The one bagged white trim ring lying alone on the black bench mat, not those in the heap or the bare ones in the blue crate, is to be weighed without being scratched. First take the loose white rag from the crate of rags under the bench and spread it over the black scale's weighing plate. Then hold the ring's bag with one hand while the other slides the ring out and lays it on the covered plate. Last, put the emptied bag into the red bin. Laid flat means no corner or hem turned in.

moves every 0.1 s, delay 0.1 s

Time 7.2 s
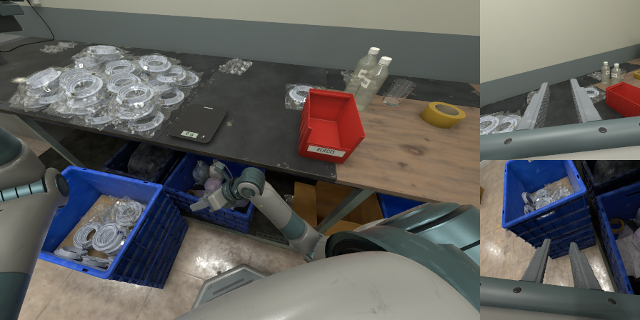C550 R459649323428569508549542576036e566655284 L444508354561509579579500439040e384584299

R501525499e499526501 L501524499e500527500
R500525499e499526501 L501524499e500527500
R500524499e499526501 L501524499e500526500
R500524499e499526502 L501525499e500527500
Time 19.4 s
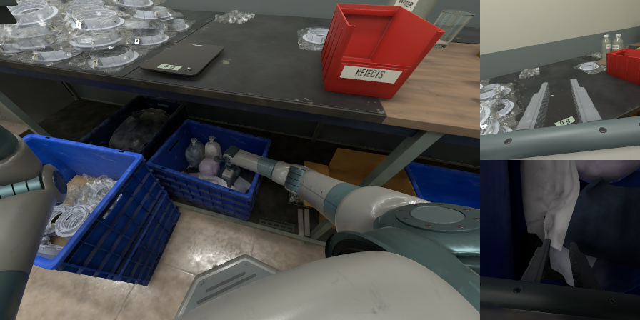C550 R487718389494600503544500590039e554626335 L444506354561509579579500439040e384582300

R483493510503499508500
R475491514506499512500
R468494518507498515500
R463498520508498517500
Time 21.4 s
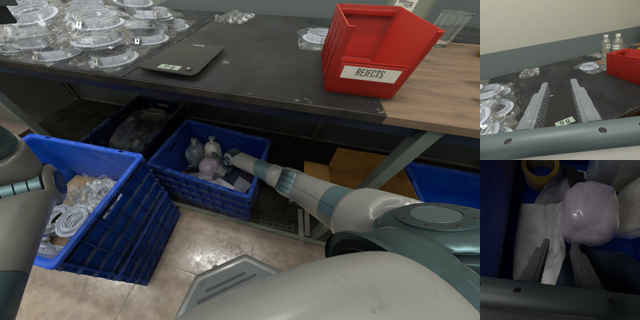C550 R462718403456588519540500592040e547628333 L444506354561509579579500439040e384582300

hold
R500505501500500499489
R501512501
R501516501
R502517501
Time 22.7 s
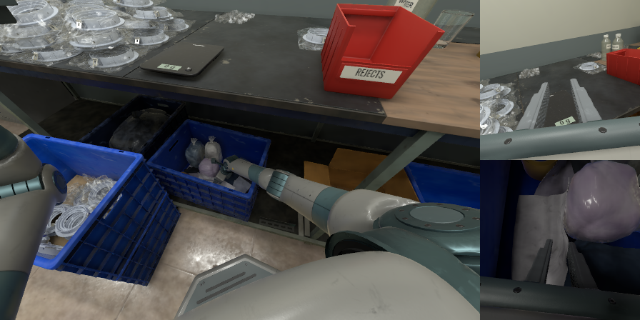C550 R462729400459589518544502590029e539629330 L444506354561509579579500439040e384582300

R507500490496506497500
R508499491496506497500
R506498491495506497500
R505498493496505498500
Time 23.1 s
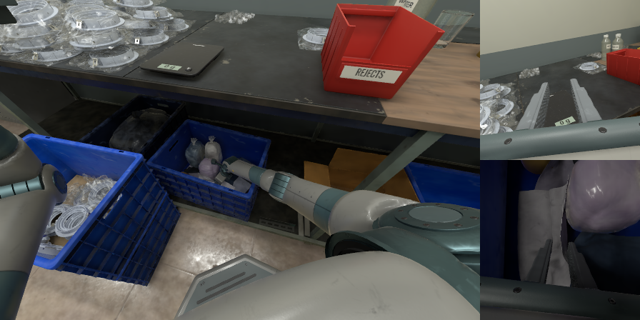C550 R464729397463592516550505586029e541630330 L444506354561509579579500439040e384582300

R504499494
R503499497499502499500
hold
hold
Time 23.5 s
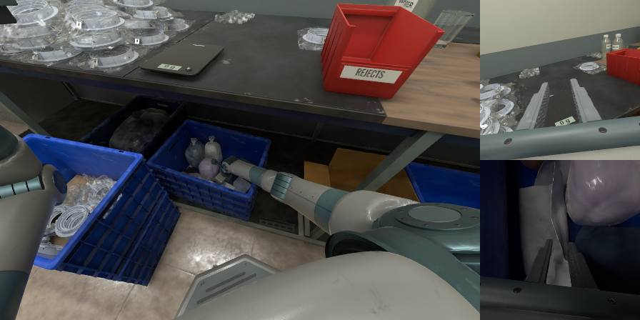C550 R465729395465593515554507584029e542631330 L444506354561509579579500439040e384582300

hold
hold
hold
hold
R500499499499501500490
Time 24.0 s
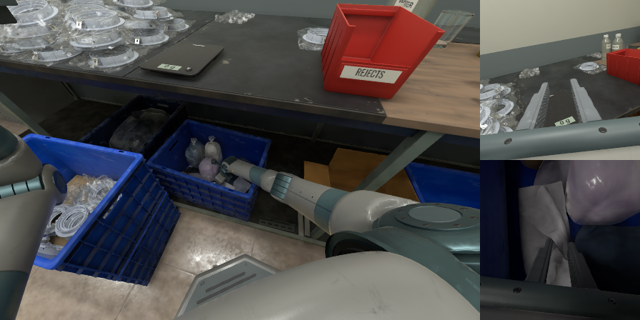C550 R465729395466593515554507584029e542631330 L444506354561509579579500439040e384582300

R501499498498503500490
R501500497498504500490
R502500496498505500493
R503500496498504499500
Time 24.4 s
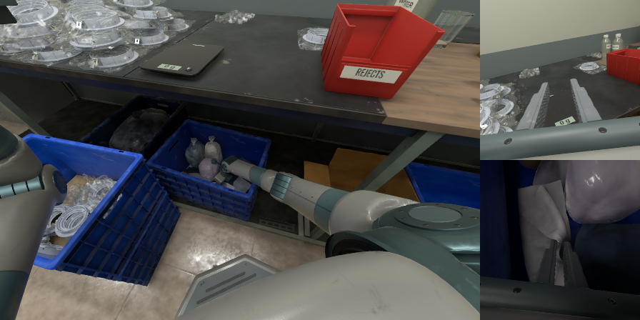C550 R465730395466593514557508582012e542631329 L444506354561509579579500439040e384582300

R504500496498504499500
R507500493497502498500
R511500490495500497500
R513500489494498496500
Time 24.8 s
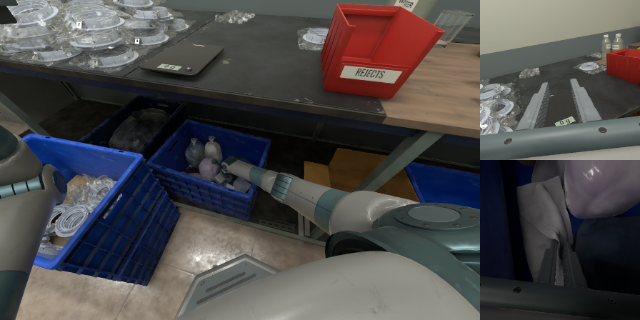C550 R467730393468594512560510580012e543631329 L444506354561509579579500439040e384582300

R514500489494496496503
R514499489494496496500
R514499490494496496500
R513499491495495496497
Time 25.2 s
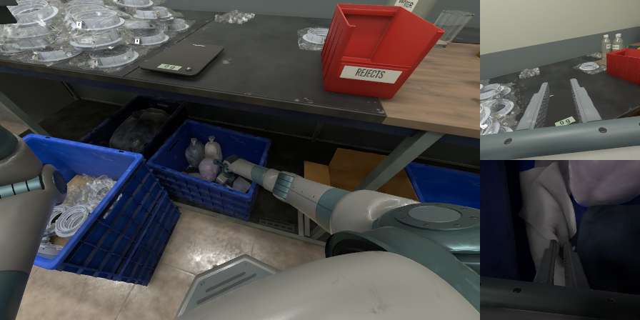C550 R472730389473596504557513581015e544630331 L444506354561509579579500439040e384582300

R512499492495495496500
R512499492495494496500
R512499492495495496500
R512499492496494496500
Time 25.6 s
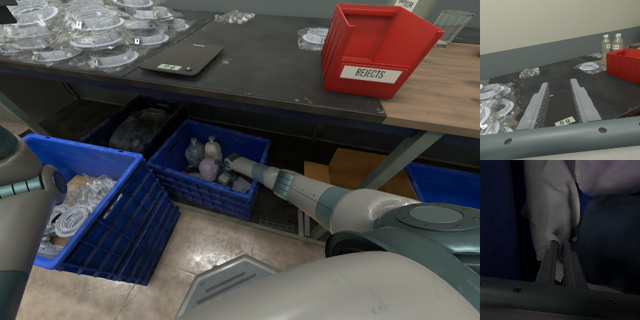C550 R476730387477597497552515584012e544629332 L444506354561509579579500439040e384582300

R513499493496494496500
R513499494496494496503
R513499494496494496500
R513499494496494496500
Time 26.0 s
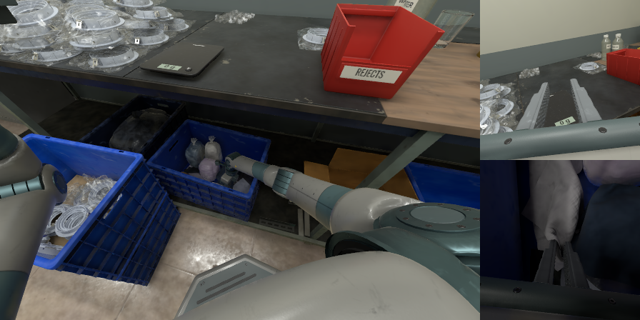C550 R480730385482598491547517587015e543627333 L444506354561509579579500439040e384582300

R512499495497495497497
R508499497498497498500
hold
R501499499
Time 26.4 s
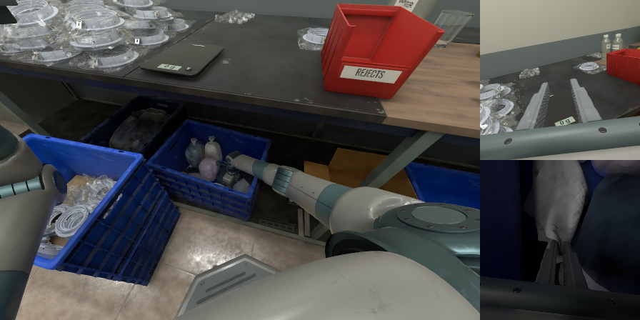C550 R483731384485598487544518588012e543627334 L444506354561509579579500439040e384582300

hold
hold
R500499499500500500503
hold
hold
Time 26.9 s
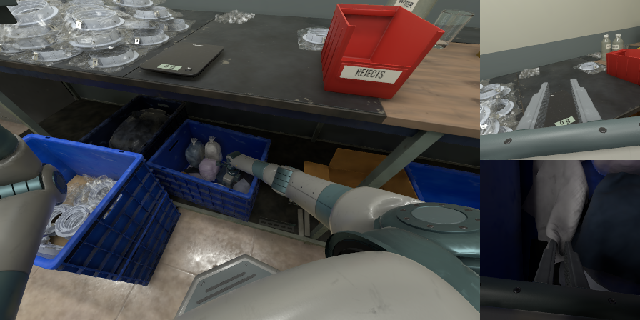C550 R483731383485598487544518588015e543627334 L444506354561509579579500439040e384582300

R500498500500500500497
hold
hold
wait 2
R500502497
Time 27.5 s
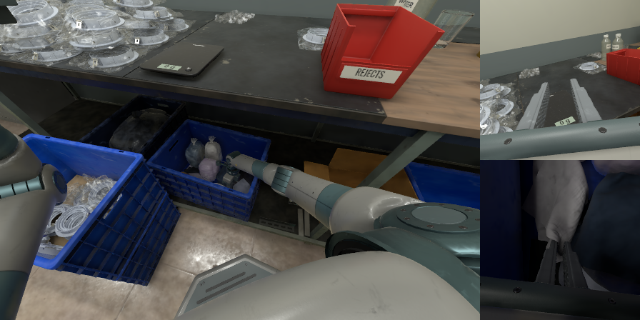C550 R483731384485598487544518588012e543626334 L444506354561509579579500439040e384582300

R500504496500500500494
R500504496500500500494
hold
hold
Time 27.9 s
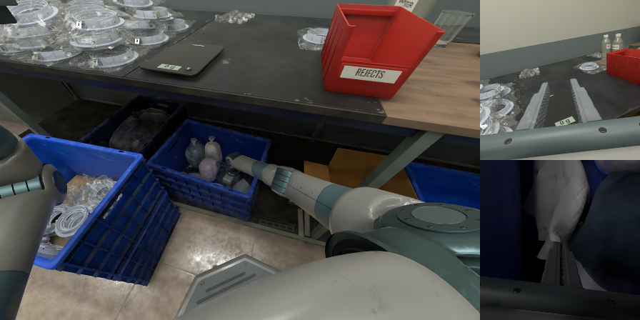C550 R483732383485598487544518588002e542627334 L444506354561509579579500439040e384582300

R500499499
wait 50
R500497499
R497491500e499501499
R494483501e501500500
R491475502
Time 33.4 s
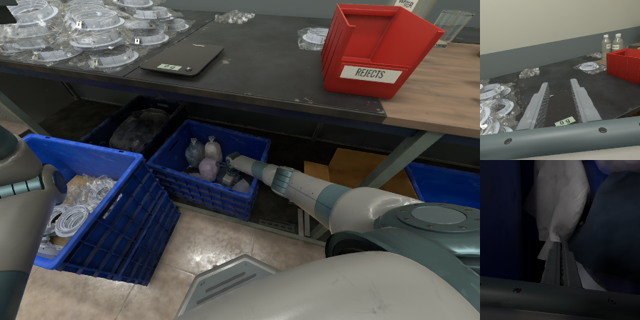C550 R483731383485598487544518588002e543627333 L444506354561509579579500439040e384582300

R490471503501500500500
R487467504502499501500
R485464505504499501500
R481458507506499502500
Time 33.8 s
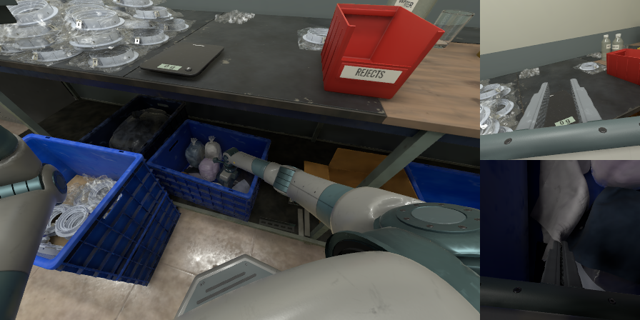C550 R479721384485598488543517589002e546626335 L444506354561509579579500439040e384582300

R478453508508499504500
R476450510509499505500
R476449510509499505500
R475449510509499504500
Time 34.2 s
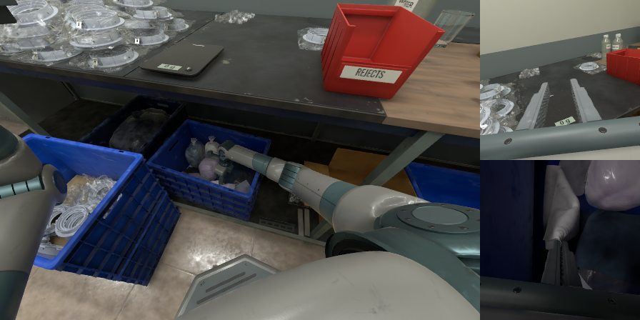C550 R471706387481598498542510590002e551624338 L444506354561509579579500439040e384582300

R476448509509499504500
R478447507509499504500e501492507
R482446504507499504500
R486445501506499504500
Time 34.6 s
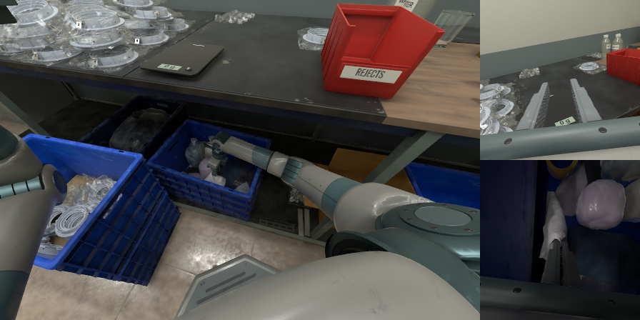C550 R464689390477597508540502591002e552621340 L444506354561509579579500439040e384582300

R489445499504499503500
R492445497502500503500
R494448496501500502500
R497457495
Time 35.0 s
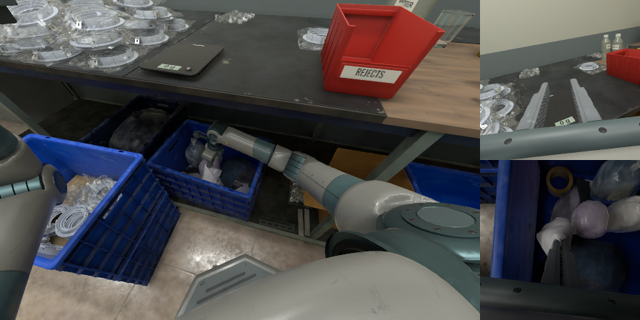C550 R460670390473596512540500592002e554616344 L444506354561509579579500439040e384582300

R498468496500500501500
R499481497
hold
hold
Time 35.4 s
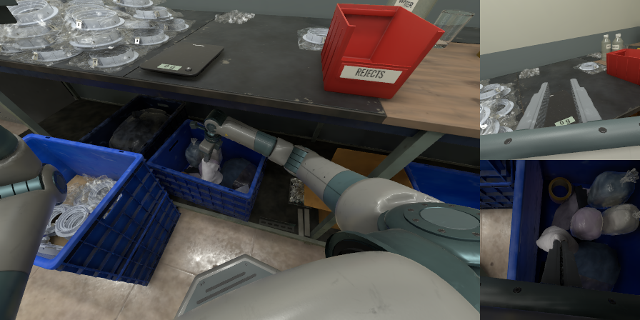C550 R459660388472595512540500592002e554613346 L444506354561509579579500439040e384582300

R500498500
hold
hold
hold
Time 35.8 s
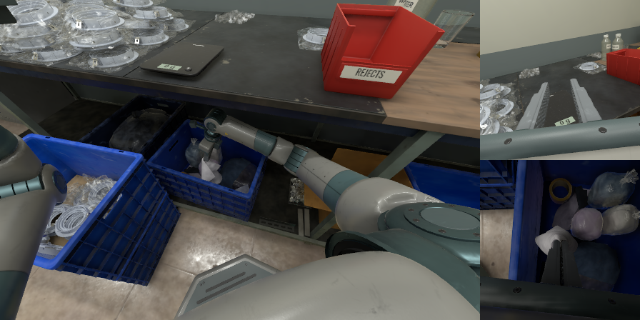C550 R459660388472595512540500592002e554613346 L444506354561509579579500439040e384582300

hold
hold
hold
hold
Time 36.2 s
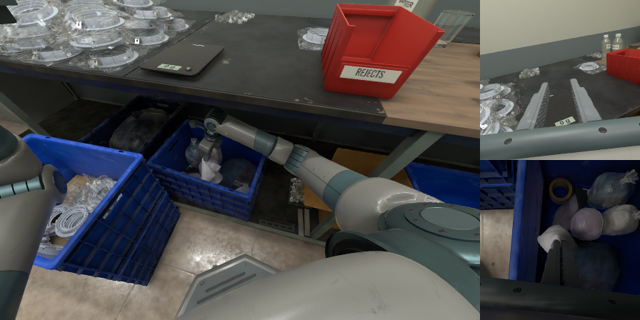C550 R459660389472595512540500592002e554613346 L444506354561509579579500439040e384582300

hold
hold
hold
hold
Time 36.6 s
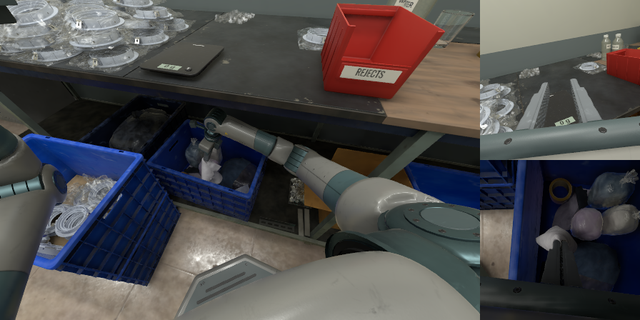C550 R459660389472595512540500592002e554613346 L444506354561509579579500439040e384582300

hold
hold
hold
hold
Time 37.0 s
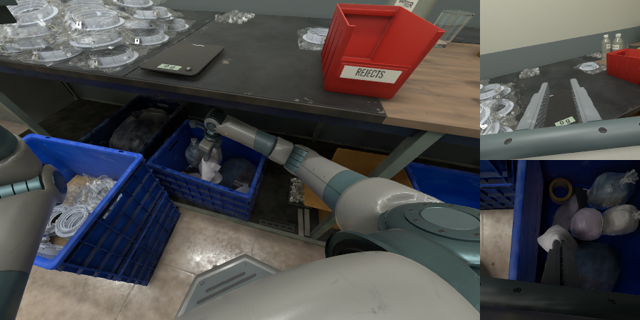C550 R459660388472595512540500592002e554613346 L444506354561509579579500439040e384582300

hold
hold
hold
hold
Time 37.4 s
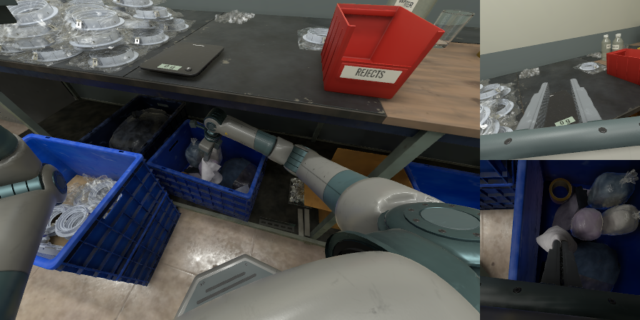C550 R459660388472595512540500592002e554613346 L444506354561509579579500439040e384582300

hold
hold
hold
hold
hold
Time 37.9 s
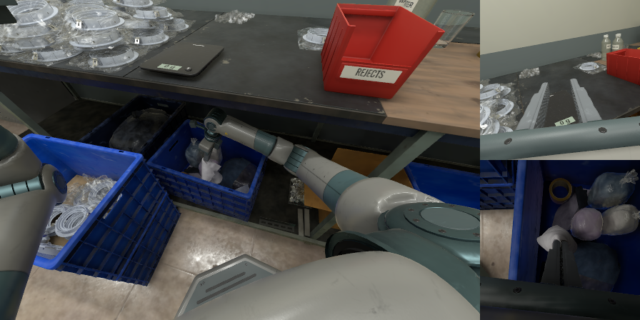C550 R459660389472595512540500592002e554613346 L444506354561509579579500439040e384582300

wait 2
R501498499
R505495495501500501500
R509490489502501502500
R516484481502502504500e523509492
R521478475502504505500
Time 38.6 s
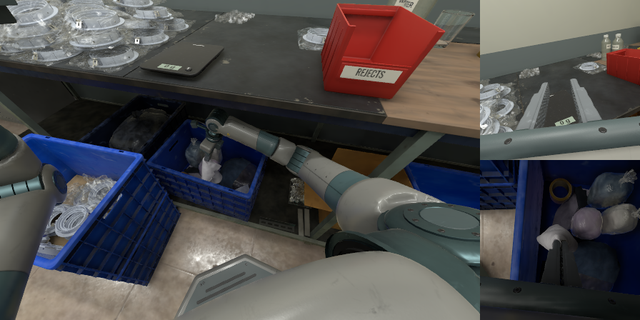C550 R461658386470594514541499591002e558614345 L444506354561509579579500439040e384582300

R524476472502504505500
R524475472502504505500
R520479476502503504500
R516484481501502503500
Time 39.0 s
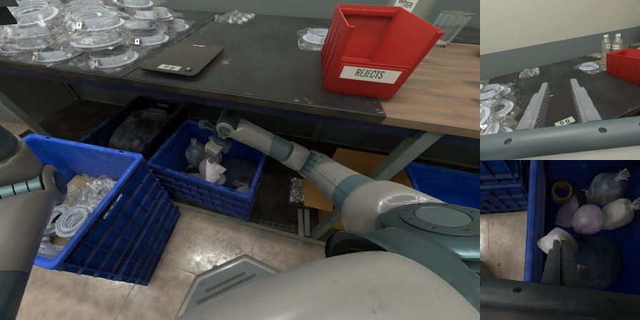C550 R469650377465592518545499589002e569617342 L444506354561509579579500439040e384582300

R509490489501501502500
hold
hold
hold
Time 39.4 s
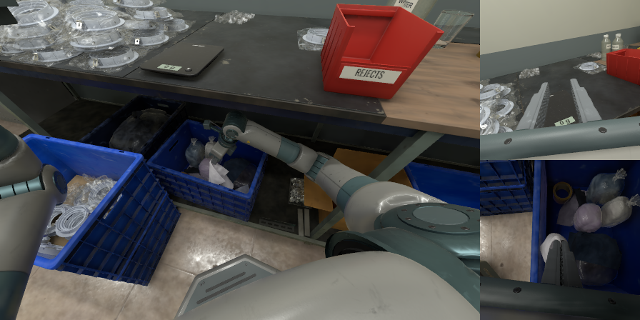C550 R471648374464591519546499589002e572618341 L444506354561509579579500439040e384582300

hold
hold
hold
hold
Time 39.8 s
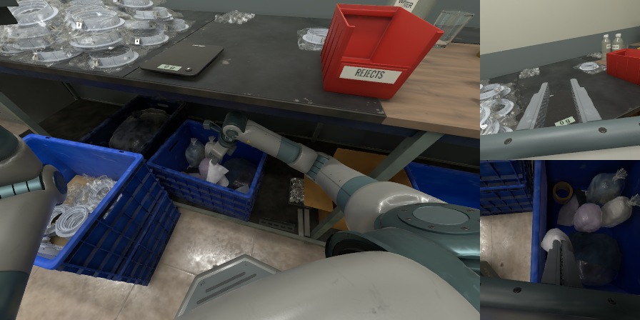C550 R471648374464591519546500589002e572618341 L444506354561509579579500439040e384582300

hold
hold
hold
hold
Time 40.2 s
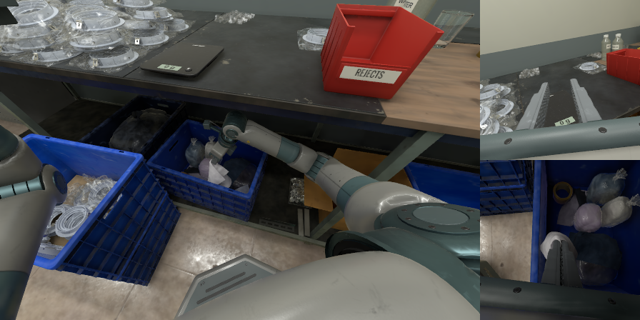C550 R471648374464591519546500589002e572618341 L444506354561509579579500439040e384582300

hold
hold
hold
hold
